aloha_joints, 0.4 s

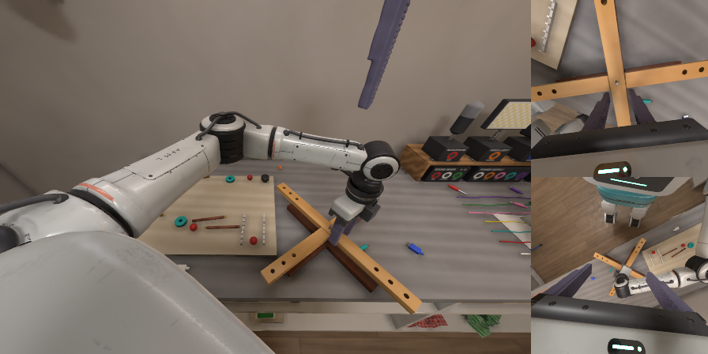R joints 149 2 -110 63 149 -105 59, 373 7 474, 0 0 -100, 0 100 0, 128. L joints 87 16 -93 82 87 -86 -43, 492 39 77, 0 0 -100, 94 -34 0, 45. Torso joints 351. Base. Head 36 40. Camera 139 49 530, 62 44 -64, 58 -81 0
[1.518, 0.271, -1.625, 1.432, 1.524, -1.499, -0.751, 0.36, 2.603, 0.028, -1.915, 1.098, 2.609, -1.830, 1.023, 1.00, 0.351, 0.000, 0.000, 0.000, 0.620, 0.700]

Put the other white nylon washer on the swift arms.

[1.573, 0.474, -1.576, 1.632, 1.567, -1.570, -0.757, 0.36, 2.603, 0.030, -1.916, 1.105, 2.609, -1.825, 1.025, 1.00, 0.353, 0.000, 0.000, 0.000, 0.620, 0.700]
